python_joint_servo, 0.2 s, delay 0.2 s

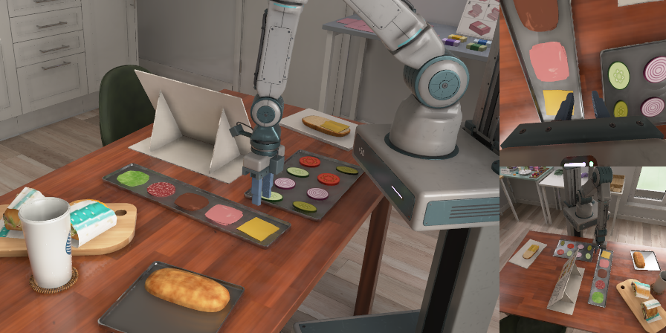R joints 10 43 -1 132 7 6 27, 409 -68 53, -1 0 -100, -71 -70 1, 34. Torso joints 558. Base. Camera 700 1059 717, -20 -87 -45, -98 20 5
arm.servo_j([0.171, 0.747, -0.022, 2.301, 0.127, 0.099, 0.479])
arm.gripper.move(0.034)
torso.move(0.558)
base.move(0.000, 0.000, 0.000)

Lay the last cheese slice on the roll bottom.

arm.servo_j([0.028, 0.817, -0.024, 2.199, 0.186, 0.127, 0.555])
